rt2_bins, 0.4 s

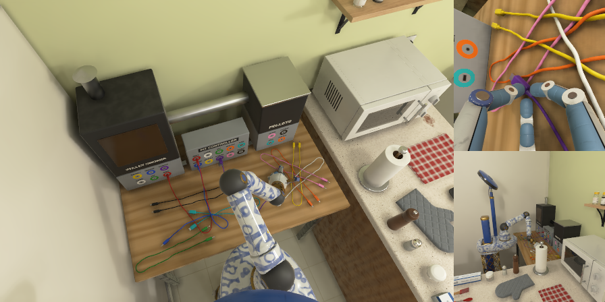R 511 -255 13, 63 -44 -64, -52 37 -77, 13, tips 0 -16 146, 12 3 144, -14 3 144. Base. Camera 9 180 1335, 47 -15 -87, -32 -95 -1

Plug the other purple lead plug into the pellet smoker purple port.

0 128 128 128 128 128 128 180 128 129 128 135 136 130 121 135 130 128 128 128
